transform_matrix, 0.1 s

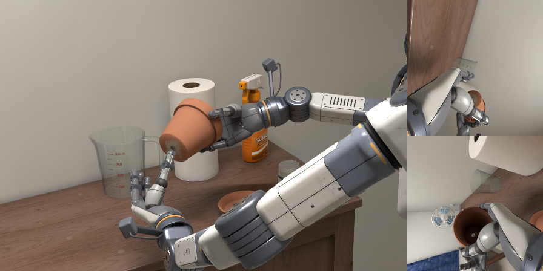R 521 -243 1022, 51 84 18, 76 -34 -56, 96, tips 14 -8 123, 22 116 118, 3 110 124, -13 105 121, -28 103 103. L 554 -70 997, 17 -76 62, -77 29 57, 96, tips 15 13 123, 21 -105 125, 4 -107 125, -12 -107 121, -28 -104 102. Camera 58 988 1534, 32 -87 -38, -94 -32 -5
right matrix: 0.406 0.755 0.514 0.521 -0.427 -0.340 0.838 -0.243 0.808 -0.560 0.184 1.022; gripper: 0.096; thumb: 0.014 -0.008 0.123; index: 0.022 0.116 0.118; middle: 0.003 0.110 0.124; ring: -0.013 0.105 0.121; little: -0.028 0.103 0.103
left matrix: 0.615 -0.770 0.170 0.554 0.576 0.292 -0.764 -0.070 0.538 0.568 0.623 0.997; gripper: 0.096; thumb: 0.015 0.013 0.123; index: 0.021 -0.105 0.125; middle: 0.004 -0.107 0.125; ring: -0.012 -0.107 0.121; little: -0.028 -0.104 0.102

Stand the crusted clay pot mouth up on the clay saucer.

right matrix: 0.435 0.736 0.519 0.506 -0.315 -0.415 0.853 -0.249 0.843 -0.535 0.051 1.020; gripper: 0.090; thumb: 0.012 0.021 0.124; index: 0.018 0.087 0.126; middle: 0.007 0.085 0.126; ring: -0.012 0.101 0.122
left matrix: 0.614 -0.771 0.166 0.551 0.575 0.294 -0.763 -0.051 0.540 0.565 0.624 1.002; thumb: 0.015 0.013 0.122; index: 0.021 -0.106 0.125; little: -0.028 -0.104 0.103
